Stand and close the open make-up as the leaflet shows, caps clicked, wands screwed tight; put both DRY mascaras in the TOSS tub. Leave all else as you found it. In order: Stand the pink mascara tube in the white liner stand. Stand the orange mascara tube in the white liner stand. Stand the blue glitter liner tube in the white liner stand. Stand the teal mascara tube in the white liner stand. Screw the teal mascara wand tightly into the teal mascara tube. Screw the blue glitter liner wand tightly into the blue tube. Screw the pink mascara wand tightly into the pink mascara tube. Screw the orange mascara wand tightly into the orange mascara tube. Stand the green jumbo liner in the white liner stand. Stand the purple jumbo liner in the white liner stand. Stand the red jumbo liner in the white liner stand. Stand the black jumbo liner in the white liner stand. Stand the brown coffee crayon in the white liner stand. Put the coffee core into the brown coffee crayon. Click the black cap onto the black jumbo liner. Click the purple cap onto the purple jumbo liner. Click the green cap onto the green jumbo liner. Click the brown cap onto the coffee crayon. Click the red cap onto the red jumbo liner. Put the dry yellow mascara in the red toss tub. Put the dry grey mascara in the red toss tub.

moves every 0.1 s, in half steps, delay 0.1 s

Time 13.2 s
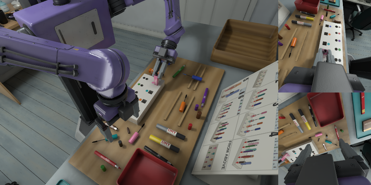C548 R478608315500600500433500425094e397533327 L507631388460564434414499551017e525571505

hold
hold
L500502500
hold
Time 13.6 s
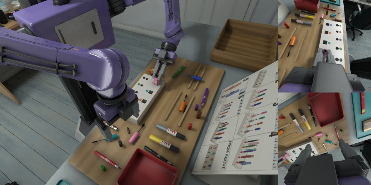C548 R477608315500600500433500425094e397533327 L507633388461563433414500551017e525572504

hold
L500502500500500500513
hold
hold
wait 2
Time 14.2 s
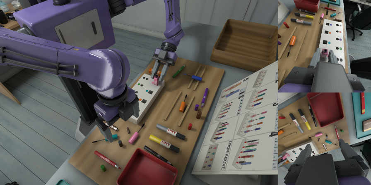C548 R478608315500600500433500425094e397533327 L507633388461563434414500551030e525572504

hold
L512482517
L522468535506498503500
L524470545526488516500e483504536
L517484546552478530500
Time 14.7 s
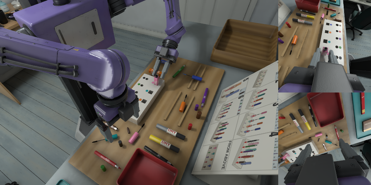C548 R478608315500600500433500425094e397533327 L509629392460565435413496549030e523573509

L509502539572470541500
L505510532583464546500
L502516530589462549500
L499516530590460547500
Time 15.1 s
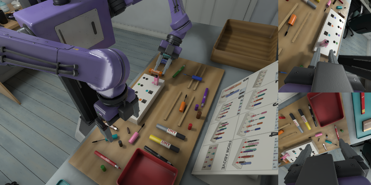C548 R478608315500600500433500425094e397533327 L510630398454576454411463528030e524569505

L501514531592460543500
L501512531593458536500
L502512530595458524500e509450401
L502512530597458517500e502450397
